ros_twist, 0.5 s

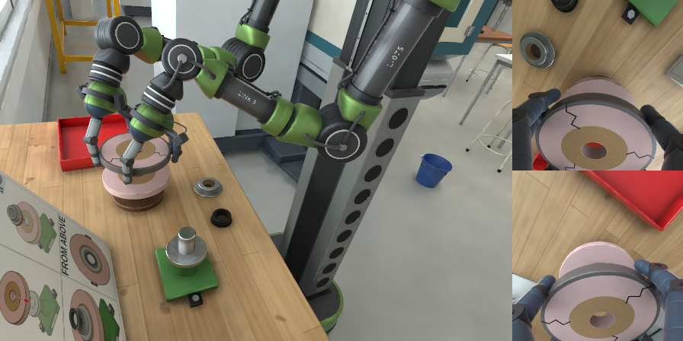R 558 -46 128, -11 7 -99, -78 -63 4, 106, tips 0 -62 146, 12 53 147, -12 69 145. L 499 40 127, 1 -12 -99, 88 47 -4, 106, tips 0 63 145, 12 -54 148, -12 -68 145. Base. Camera 603 631 577, -43 -68 -60, -89 43 15

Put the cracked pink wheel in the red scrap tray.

right_twist: {linear: {x: 0.023, y: -0.191, z: -0.038}, angular: {x: 0.00, y: 0.00, z: -0.42}}
right_gripper: {position: 0.093}
right_thumb: {thumb_x: 0.000, thumb_y: -0.015, thumb_z: -0.002}
right_index: {index_x: 0.000, index_y: 0.014, index_z: -0.001}
right_middle: {middle_x: 0.000, middle_y: 0.016, middle_z: -0.002}
left_twist: {linear: {x: 0.059, y: -0.174, z: -0.039}, angular: {x: 0.00, y: 0.01, z: -0.41}}
left_gripper: {position: 0.093}
left_thumb: {thumb_x: 0.000, thumb_y: 0.003, thumb_z: -0.002}
left_index: {index_x: 0.000, index_y: -0.004, index_z: -0.002}
left_middle: {middle_x: 0.000, middle_y: -0.001, middle_z: 0.000}
cmd_vel: {linear: {x: 0.000, y: 0.000}, angular: {z: 0.000}}
